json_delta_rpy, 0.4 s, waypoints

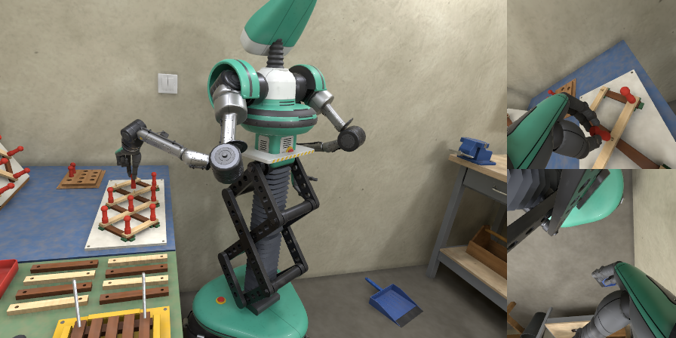R -55 -261 -18, -94 -18 -28, 29 -4 -95, 96, tips 15 -12 123, 21 106 124, 4 106 125, -13 107 122, -28 104 102. L 251 458 103, 3 0 -100, -97 26 -3, 11, tips 15 -35 125, 24 -61 125, 6 -61 126, -10 -43 56, -22 -42 51. Base. Camera -808 957 557, 64 -69 -34, -71 -70 9

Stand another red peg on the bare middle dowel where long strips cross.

{"right": {"position": {"x": -0.1, "y": 0.1, "z": 0.0}, "thumb": {"thumb_x": -0.1, "thumb_y": 0.0, "thumb_z": 0.0}, "index": {"index_x": 0.0, "index_y": -0.1, "index_z": 0.0}, "middle": {"middle_x": 0.0, "middle_y": -0.1, "middle_z": 0.0}, "ring": {"ring_x": 0.0, "ring_y": -0.1, "ring_z": 0.0}}, "left": {"position": {"x": -0.5, "y": -0.8, "z": -4.9}, "rotation": {"roll": 0.3, "pitch": 0.6, "yaw": 0.0}, "grip": 0.00, "thumb": {"thumb_x": 1.0, "thumb_y": -16.4, "thumb_z": -5.3}, "index": {"index_x": -2.0, "index_y": 8.0, "index_z": -3.0}, "middle": {"middle_x": 0.3, "middle_y": 8.4, "middle_z": -3.4}, "ring": {"ring_x": -0.1, "ring_y": 0.1, "ring_z": -0.2}, "little": {"little_x": 0.5, "little_y": 0.4, "little_z": 0.3}}, "base": {"forward": 0.1, "left": 0.0, "turn_left": 0.0}}
